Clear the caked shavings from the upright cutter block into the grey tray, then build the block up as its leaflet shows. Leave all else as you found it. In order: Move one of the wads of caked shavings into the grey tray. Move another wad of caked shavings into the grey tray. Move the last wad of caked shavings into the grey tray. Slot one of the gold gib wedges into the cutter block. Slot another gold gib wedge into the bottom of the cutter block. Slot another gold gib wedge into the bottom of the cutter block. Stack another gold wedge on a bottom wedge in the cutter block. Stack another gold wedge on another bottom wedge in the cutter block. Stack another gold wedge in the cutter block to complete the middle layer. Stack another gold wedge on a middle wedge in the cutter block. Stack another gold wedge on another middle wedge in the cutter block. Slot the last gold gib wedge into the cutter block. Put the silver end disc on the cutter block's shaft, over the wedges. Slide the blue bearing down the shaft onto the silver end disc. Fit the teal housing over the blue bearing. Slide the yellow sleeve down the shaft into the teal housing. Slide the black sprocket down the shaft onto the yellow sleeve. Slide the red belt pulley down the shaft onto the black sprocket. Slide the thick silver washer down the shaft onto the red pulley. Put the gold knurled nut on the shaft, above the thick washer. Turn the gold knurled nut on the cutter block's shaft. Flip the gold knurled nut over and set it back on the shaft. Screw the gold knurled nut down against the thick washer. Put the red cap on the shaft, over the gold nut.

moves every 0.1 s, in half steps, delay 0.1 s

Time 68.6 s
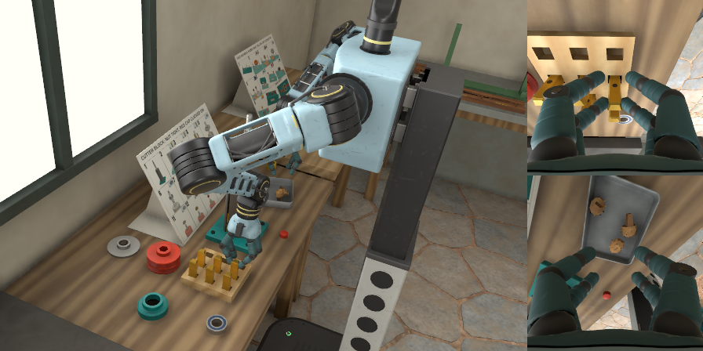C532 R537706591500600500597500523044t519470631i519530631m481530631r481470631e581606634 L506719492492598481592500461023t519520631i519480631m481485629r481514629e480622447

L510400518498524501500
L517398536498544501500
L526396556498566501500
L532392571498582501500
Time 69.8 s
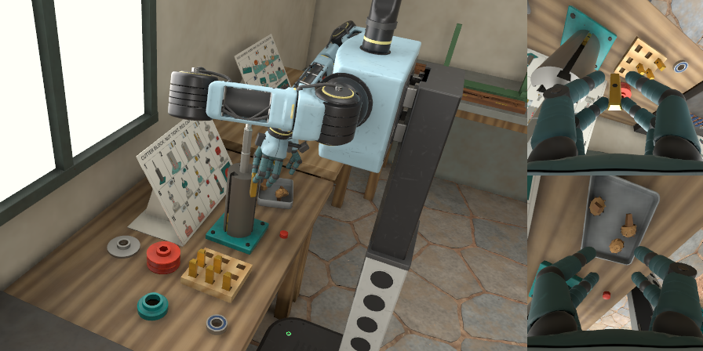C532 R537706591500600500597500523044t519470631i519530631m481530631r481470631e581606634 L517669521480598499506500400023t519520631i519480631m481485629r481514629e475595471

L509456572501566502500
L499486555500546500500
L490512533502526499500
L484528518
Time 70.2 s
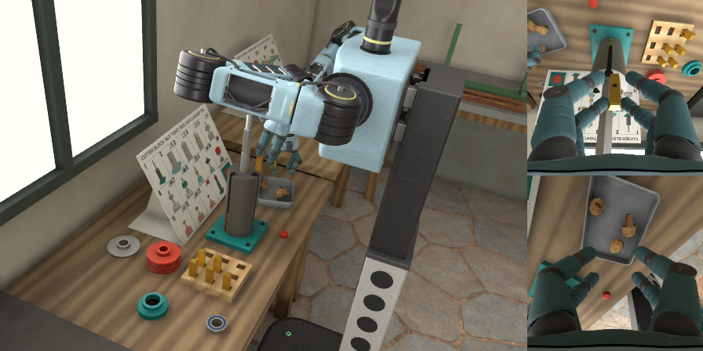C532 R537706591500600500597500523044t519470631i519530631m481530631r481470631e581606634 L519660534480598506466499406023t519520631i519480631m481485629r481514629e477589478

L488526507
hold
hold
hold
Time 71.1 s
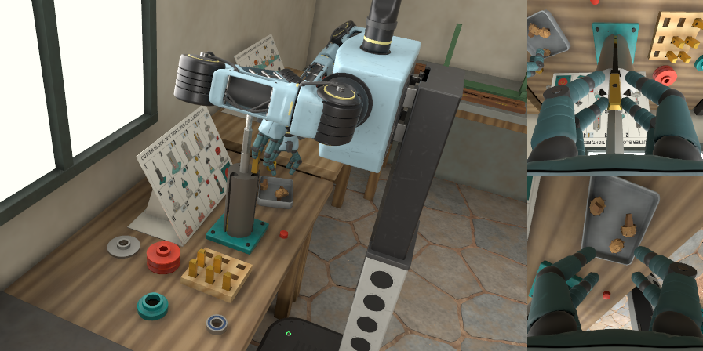C532 R537706591500600500597500522044t519470631i519530631m481530631r481470631e581606634 L517665537481598508461500408023t519520631i519480631m481485629r481514629e477591478

L500526496
L500534496
L501542497
L501550497
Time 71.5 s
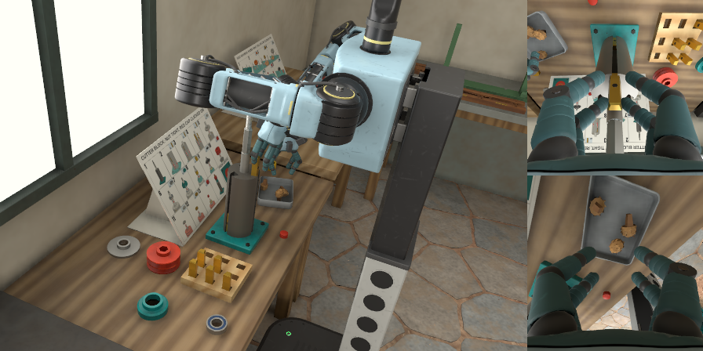C532 R537706591500600500597500523044t519470631i519530631m481530631r481470631e581606634 L517670536481598507461499408023t519520631i519480631m481485629r481514629e477593479

L503552497
L503540497
hold
hold
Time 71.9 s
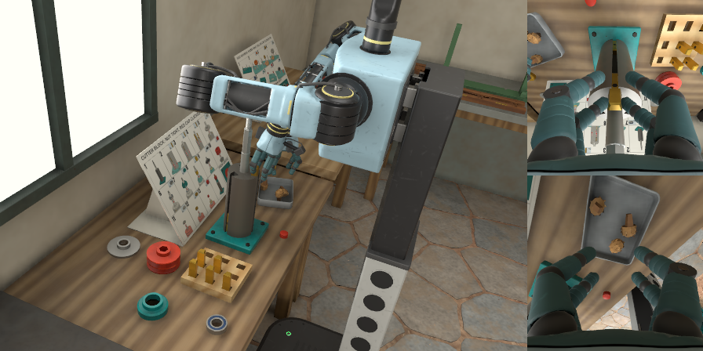C532 R537706591500600500597500523044t519470631i519530631m481530631r481470631e581606634 L517677536481598507461499408023t519520631i519480631m481485629r481514629e477597481

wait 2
Lm500512495r500488495
Lm500504499r500496499
Lt500501500i500499500m500499500r500501500
L501496497t500503500i500497500m500497500r500503500
L506480493
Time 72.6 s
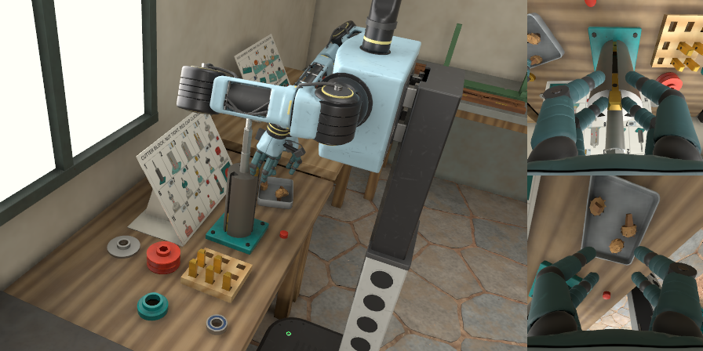C532 R537706591500600500597500523044t519470631i519530631m481530631r481470631e581606634 L517678536481598507461499408023t519520631i519480631m481484630r481515630e478598481

L512464488500498500500m500497500r500503500
L512462477502490499500m500496501r500504501
L509474464502480499500m500496501r500504501
L497494441503460501500r500504501
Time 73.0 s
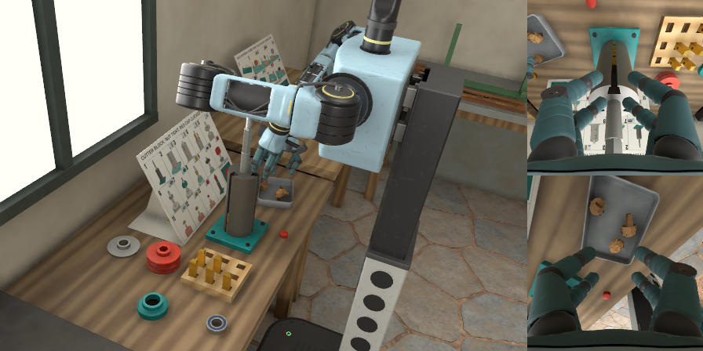C532 R537706591500600500597500523044t519470631i519530631m481530631r481470631e581606634 L518674535481598507462499407029t519522631i519478631m481481630r481518630e477596480

L485514419501442502500m500498501
L477536404501424502500
L467556397500414500500
L461572402502408499500m500499500
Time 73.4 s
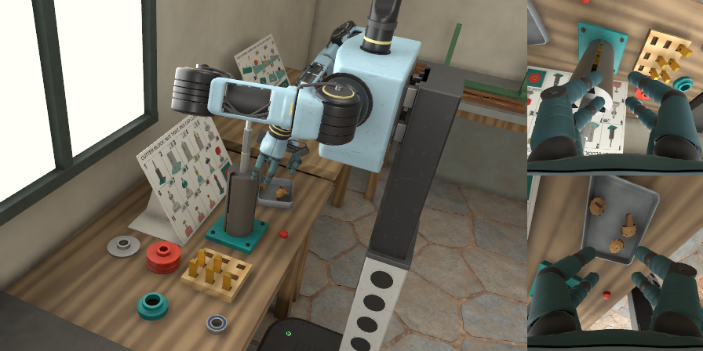C532 R537706591500600500597500523044t519470631i519530631m481530631r481470631e581606634 L516675525479598503488501401029t519522631i519477631m481478631r481522631e475597473

L451586410500404500500e498558412
L446596423500404500500
L441602434498404501500
L436606442498404501500
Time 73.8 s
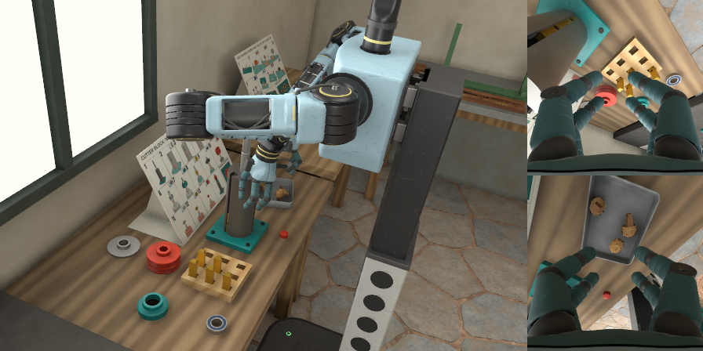C532 R537706591500600500597500523044t519470631i519530631m481530631r481470631e581606634 L510685512480598494533501405029t519523631i519477631m481478631r481522631e474605460

L436606447498406501500
L440602450498414501500
L446596454500426500500
L461588464500446500500
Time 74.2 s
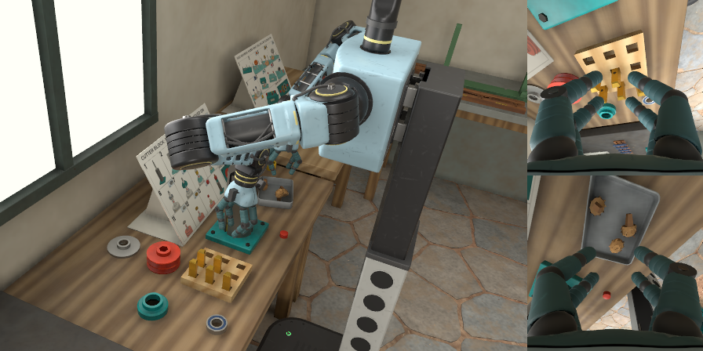C532 R537706591500600500597500522044t519470631i519530631m481530631r481470631e581606634 L499704502487598483580500439029t519523631i519477631m481477631r481522631e477614451

L476582475503468501500
L491568489
L498552494
L501530497
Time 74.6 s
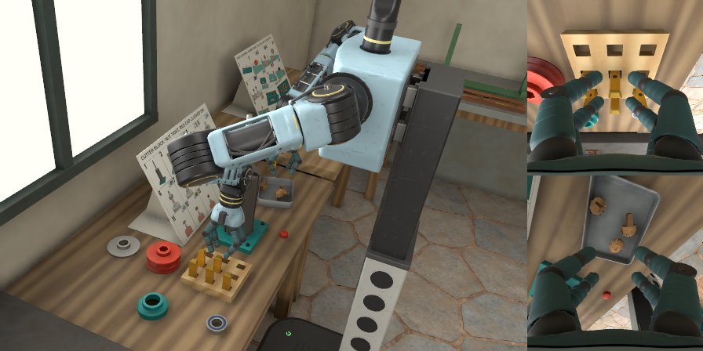C532 R537706590500600500597500523044t519470631i519530631m481530631r481470631e581606634 L494718497492598480592499460029t519523631i519477631m481477631r481522631e479620448

hold
L502504499
L502502499500500500500
hold
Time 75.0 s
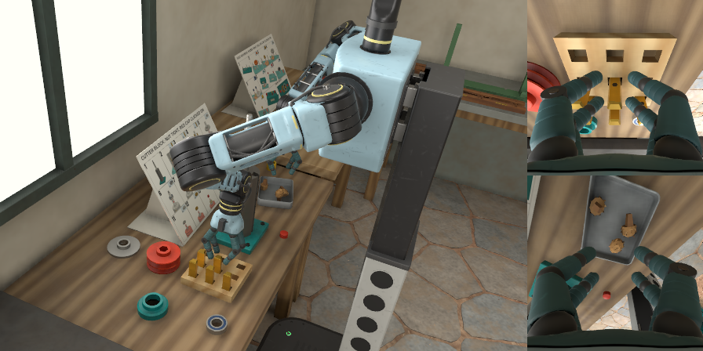C532 R537706591500600500597500523044t519470631i519530631m481530631r481470631e581606634 L494722497492598481592500460029t519523631i519477631m481477631r481522631e480622449

hold
Lt500497500i500503500m500507500r500492501
Lm500516495r500483494
Lm500517494r500483494
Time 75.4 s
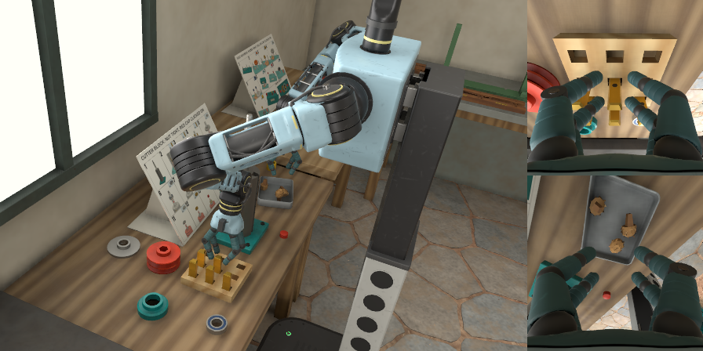C532 R537706591500600500597500523044t519470631i519530631m481530631r481470631e581606634 L494722497492598481592500461027t519521631i519478631m481480631r481519631e480623449

Lm500517493r500484493
Lm500516493r500484493
Lm500516493
hold
hold
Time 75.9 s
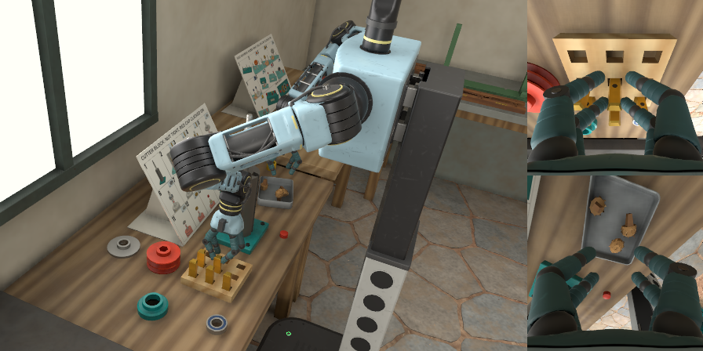C532 R537706591500600500597500523044t519470631i519530631m481530631r481470631e581606634 L494722497492598481592500460023t519520631i519480631m481485630r481514629e480623449

hold
L499474498
L499448498
L500418500
L497402503500498500500
L486396519502492499500
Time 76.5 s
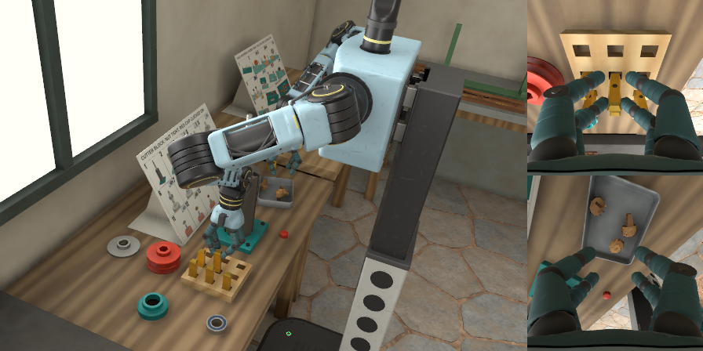C532 R537706591500600500597500523044t519470631i519530631m481530631r481470631e581606634 L494716497492598481592500460023t519520631i519480631m481485630r481514629e479619447

L474396537503486497500
L463398561503480497500
L458400581501478497500
L460404600499476498500
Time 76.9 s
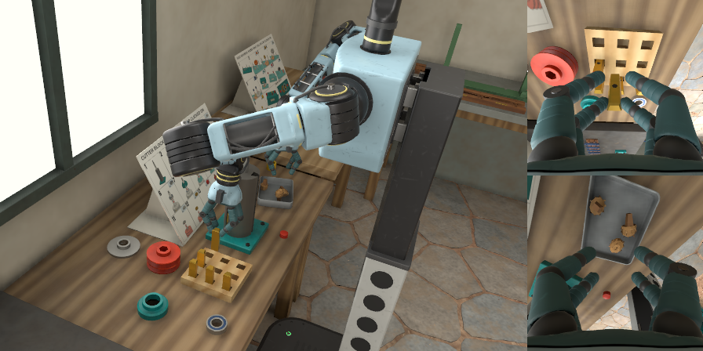C532 R537706590500600500597500523044t519470631i519530631m481530631r481470631e581606634 L491700502494598482594500466023t519520631i519480631m481485630r481514629e477612446

L463410609497476497500
L469416617495474498500
L471420621496474500500
L479424624497474499500
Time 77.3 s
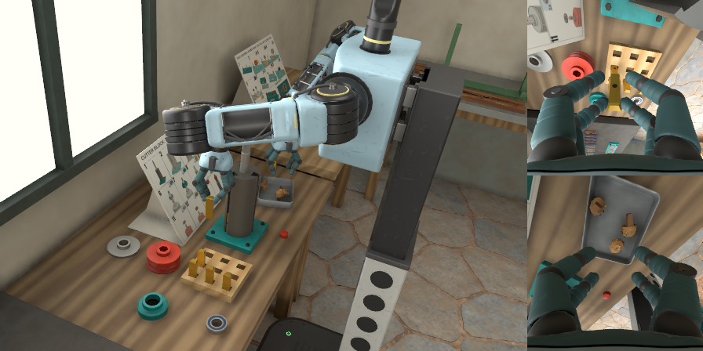C532 R537706591500600500597500523044t519470631i519530631m481530631r481470631e581606634 L484685518498598480598498479023t519520631i519480631m481485630r481514629e475607457

L486424625497474499500
L500426624500474500500
L520426620500474500500
L547428606501476502500
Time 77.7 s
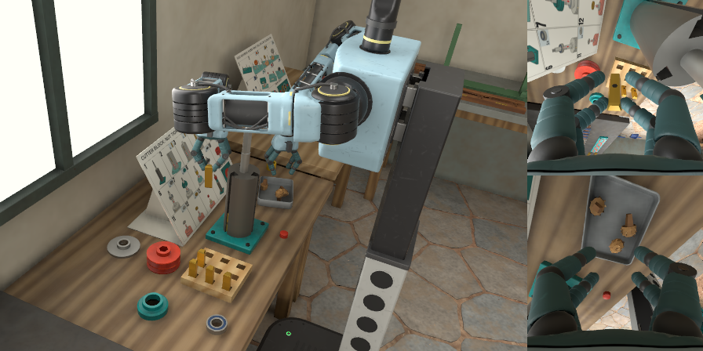C532 R537706591500600500597500523044t519470631i519530631m481530631r481470631e581606634 L481674538502597478600497494023t519520631i519480631m481485630r481514629e476604476

L573432591502478504500
L593442565502480506500
L600452542502484506500
L588474519502488506500
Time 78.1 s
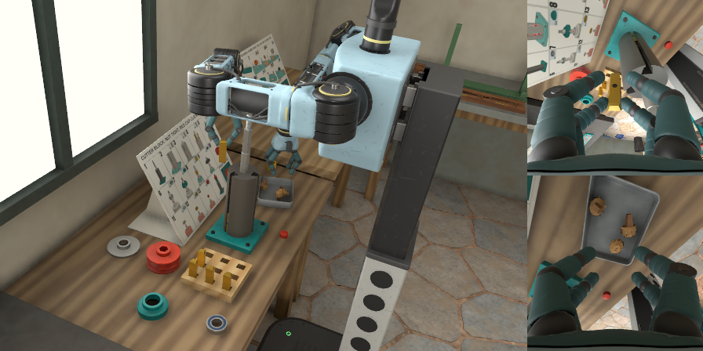C532 R537706591500600500597500523044t519470631i519530631m481530631r481470631e581606634 L490663554503598478600498506023t519520631i519480631m481485630r481514629e482601490

L568496502
L540518487501496502500
L522530480
L510526483
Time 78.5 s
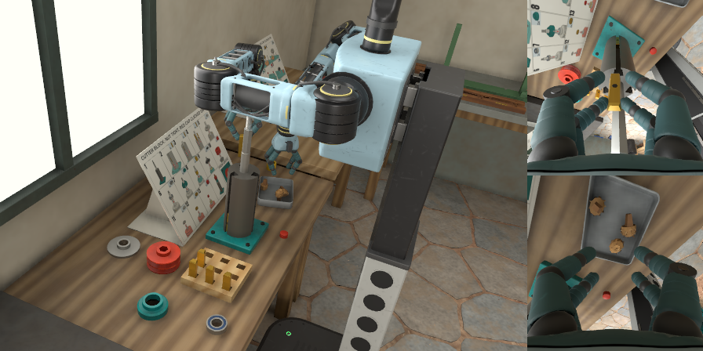C532 R537706591500600500597500523044t519470631i519530631m481530631r481470631e581606634 L502661557502598479599501512023t519520631i519480631m481485630r481514629e484600494

hold
hold
hold
hold
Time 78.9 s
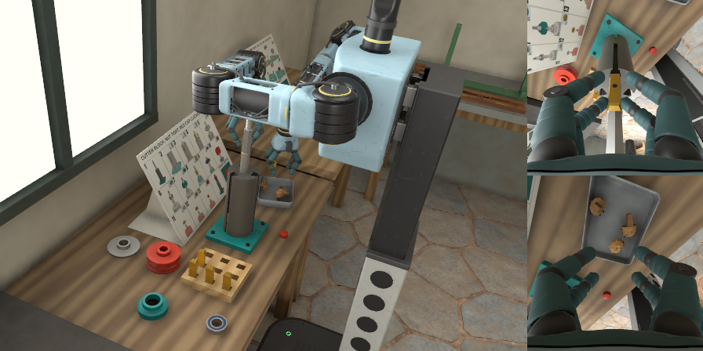C532 R537706591500600500597500523044t519470631i519530631m481530631r481470631e581606634 L503664555502598479599500512023t519520631i519480631m481485630r481514629e483602492

L501504497
L501510497501500502500
L503516497
L503518497
L503522497
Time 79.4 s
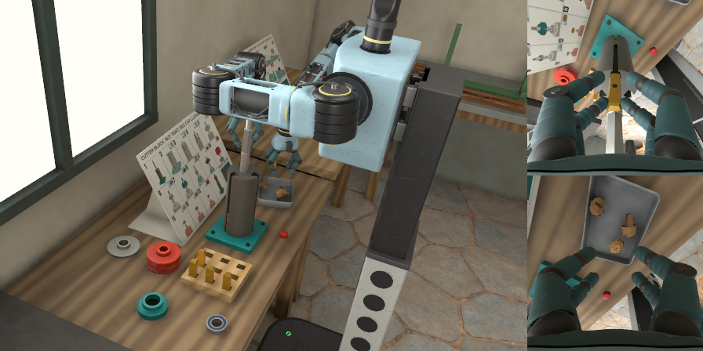C532 R537706591500600500597500523044t519470631i519530631m481530631r481470631e581606634 L503666555502598479599501512023t519520631i519480631m481485630r481514629e483603493

L501526497
L501534497
L501540497
L501544497
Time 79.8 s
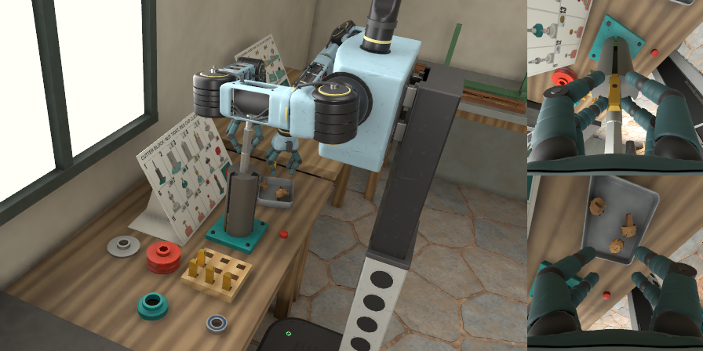C532 R537706591500600500597500523044t519470631i519530631m481530631r481470631e581606634 L504670555502598479599501512023t519520631i519480631m481485630r481514629e484605493

L501544497
L500532496
hold
hold
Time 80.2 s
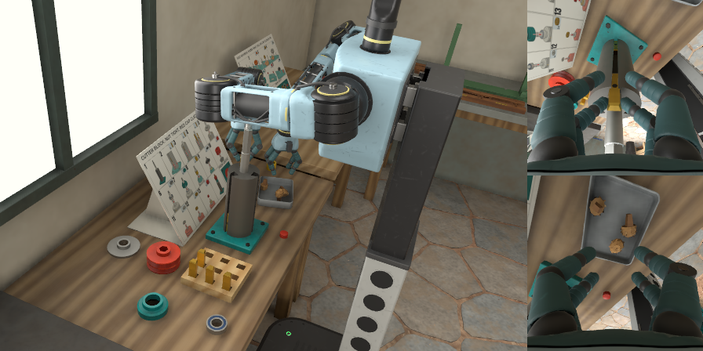C532 R537706591500600500597500523044t519470631i519530631m481530631r481470631e581606634 L503677555502598479599501512023t519520631i519480631m481485630r481514629e485608493

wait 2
Lm500512495r500488495
Lm500504499r500496499
Lt500501500i500499500m500499500r500501500
L502496499t500503500i500497500m500497500r500503500
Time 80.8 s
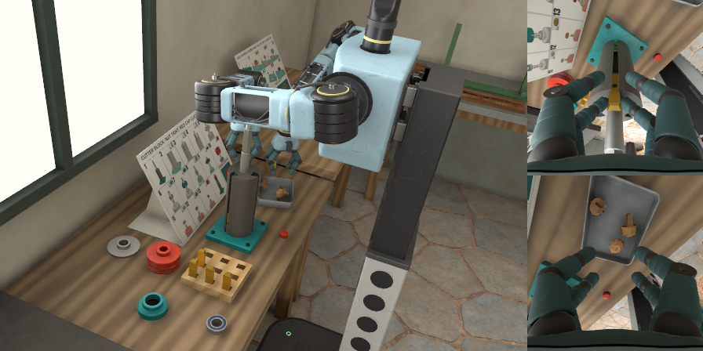C532 R537706591500600500597500523044t519470631i519530631m481530631r481470631e581606634 L503678555501598479599501512023t519520631i519480631m481484630r481514630e485608493

L500478504
L494462511m500497500r500503500
L479460511498502501500m500497501r500504501
L457472505497504499500m500496501r500505501
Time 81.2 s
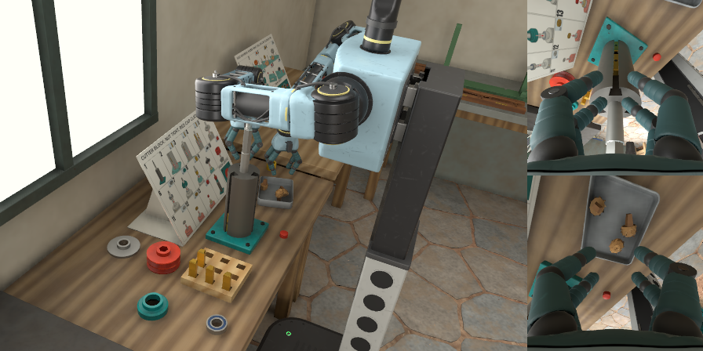C532 R537706591500600500597500523044t519470631i519530631m481530631r481470631e581606634 L503675556501598479599501512028t519522631i519478631m481481630r481517630e485607494

L426494490497508497500
L403512471498510494500r500503501
L392528446500516494500
L396540423500520496500
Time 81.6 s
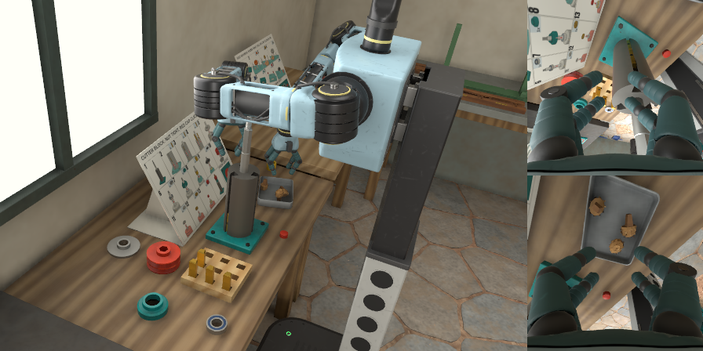C532 R537706591500600500597500523044t519470631i519530631m481530631r481470631e581606634 L491674555503597478600499508029t519522631i519478631m481478631r481521631e484605493

L411548398501526497500r500501500
L432554385501530497500
L454560376502532499500
L474566372502532499500
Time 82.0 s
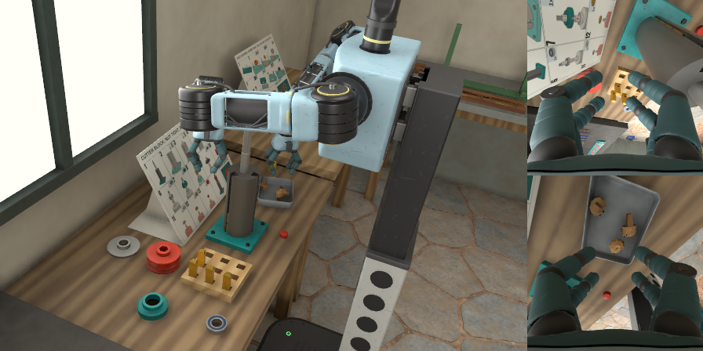C532 R537706591500600500597500523044t519470631i519530631m481530631r481470631e581606634 L477682540502598478600497494029t519522631i519477631m481478631r481522631e478607480

L492576373502530499500
L504584377500528500500
L518592384501526502500
L528596392502524504500
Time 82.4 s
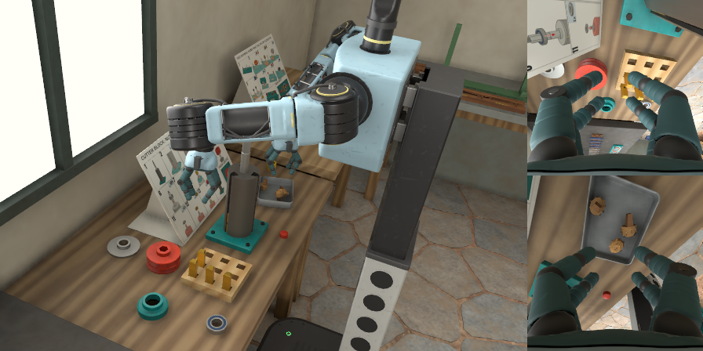C532 R537706591500600500597500523044t519470631i519530631m481530631r481470631e581606634 L475694520498598479597497477029t519522631i519477631m481478631r481523631e475609463

L537598404502524504500
L541594417502522504500
L535588440501518502500
L525582461501512502500
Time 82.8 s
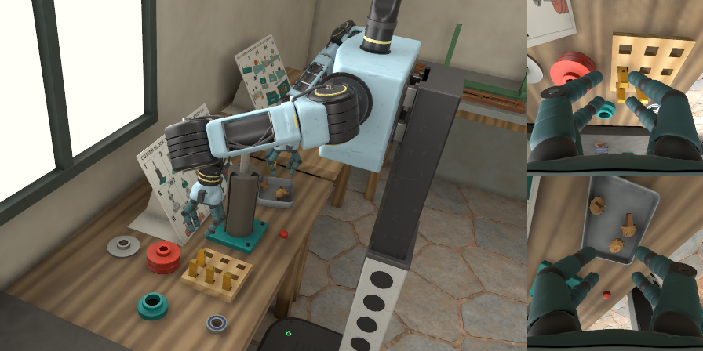C532 R537706591500600500597500523044t519470631i519530631m481530631r481470631e581606634 L480709505493598481594500465029t519523631i519477631m481478631r481523631e477614452

L513570479
L507556491
L503536497
hold
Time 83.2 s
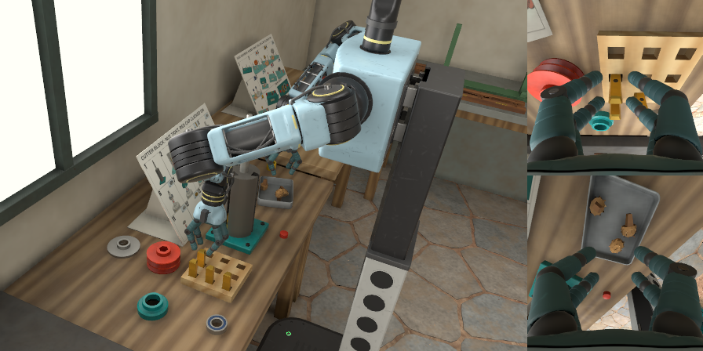C532 R537706591500600500597500523044t519470631i519530631m481530631r481470631e581606634 L482720502492598481592500461029t519523631i519477631m481478631r481523631e479620452

hold
hold
hold
Lt500497500i500503500m500508500r500491500
Lm500517494r500483494
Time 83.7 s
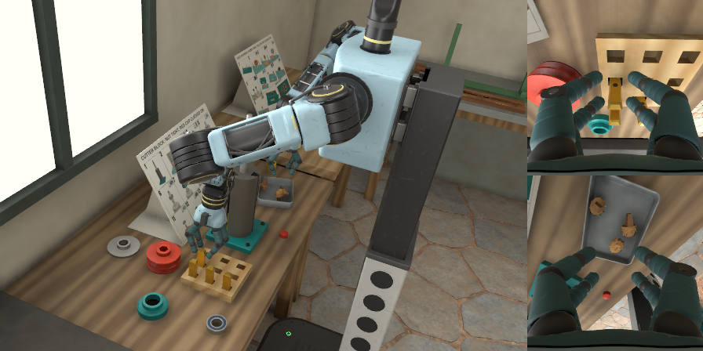C532 R537706591500600500597500523044t519470631i519530631m481530631r481470631e581606634 L483722502492598481592500461029t519522631i519477631m481478631r481523631e479621453

Lm500517494r500483494
Lm500516493r500484493
Lm500516493r500484493
hold
hold
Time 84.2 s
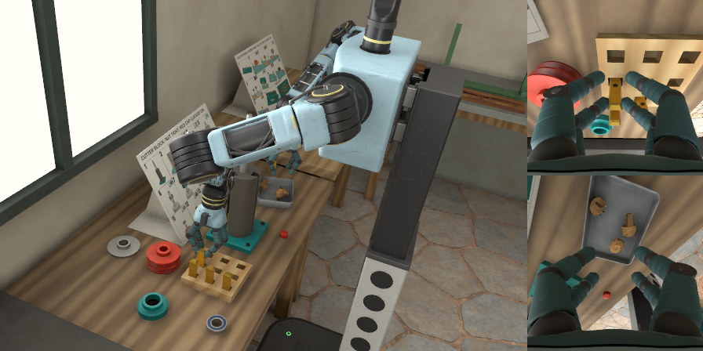C532 R537706591500600500597500523044t519470631i519530631m481530631r481470631e581606634 L482722502492598481592500461023t519520631i519480631m481486629r481515629e479621452

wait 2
L501474497
L502448499
L502418499500498500500
L503404501500492500500
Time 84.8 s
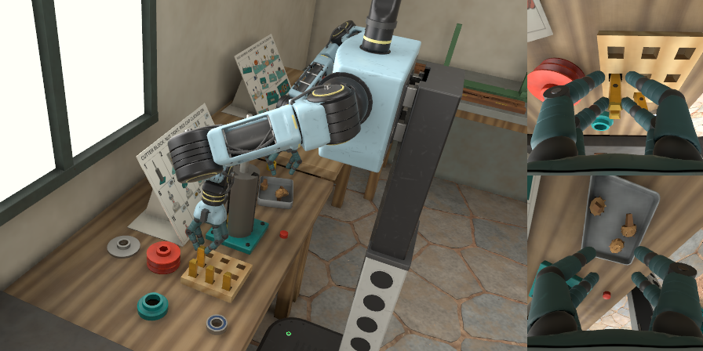C532 R537706591500600500597500523044t519470631i519530631m481530631r481470631e581606634 L482718502492598481592500461023t519520631i519480631m481486629r481515629e478620451

L504404509500470500500
L505414517498446501500
L507420527497418499500
L508422535497398499500
